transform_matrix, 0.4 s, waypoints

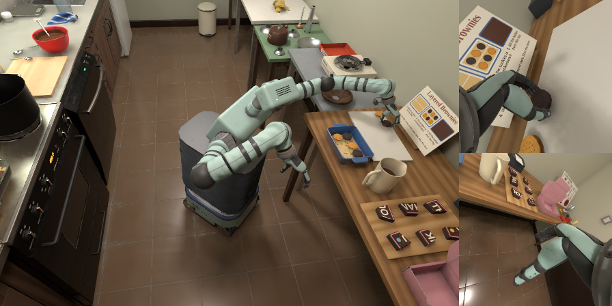R 499 -254 1041, 0 0 -100, 100 0 0, 81, tips 13 -10 103, 18 89 104, 3 90 105. L 705 496 889, 0 0 -100, -100 4 0, 39, tips 13 -12 105, 18 -64 106, 3 -64 105. Base. Camera 636 -908 1858, -36 55 -75, 81 59 4
right matrix: 0.000 1.000 -0.002 0.499 1.000 0.000 -0.001 -0.254 -0.001 -0.002 -1.000 1.041; gripper: 0.081; thumb: 0.013 -0.010 0.103; index: 0.018 0.089 0.104; middle: 0.003 0.090 0.105
left matrix: -0.043 -0.999 0.000 0.705 -0.999 0.043 -0.003 0.496 0.003 0.000 -1.000 0.889; gripper: 0.039; thumb: 0.013 -0.012 0.105; index: 0.018 -0.064 0.106; middle: 0.003 -0.064 0.105
base: 0.000 0.000 0.000

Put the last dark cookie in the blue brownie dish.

right matrix: -0.001 1.000 -0.001 0.499 1.000 0.001 0.000 -0.255 0.000 -0.001 -1.000 1.041
left matrix: -0.059 -0.998 -0.001 0.689 -0.998 0.059 -0.002 0.460 0.002 0.001 -1.000 0.942; gripper: 0.024; thumb: 0.013 -0.018 0.104; index: 0.018 -0.062 0.105; middle: 0.003 -0.062 0.105
